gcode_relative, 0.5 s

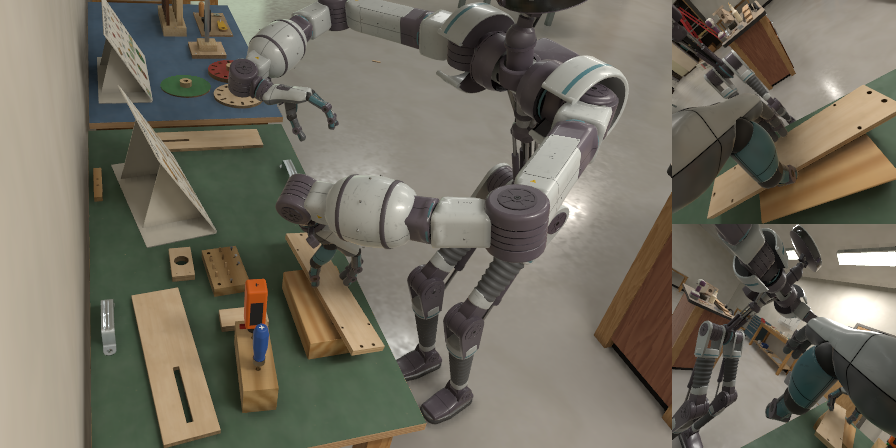R 454 -329 1035, -39 51 -77, -44 63 64, 96, tips 21 0 153, 29 117 155, 6 117 154. L 656 123 906, 9 -2 -100, 98 -16 9, 59, tips 21 -19 153, 29 -98 155, 6 -98 155. Base. Camera 1322 1001 1888, -48 -64 -60, -85 51 13

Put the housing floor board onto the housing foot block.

T1 G91 G1 X0.0 Y0.0 Z0.0 A0.0 B0.0 C0.0 S96.8
T2 G91 G1 X-8.5 Y-6.4 Z-0.3 A0.1 B-1.6 C1.3 S95.3
T2 M100 (thumb) -0.2 13.2 0.3
T2 M100 (index) 0.1 -14.0 0.1
T2 M100 (middle) -0.1 -14.5 0.1
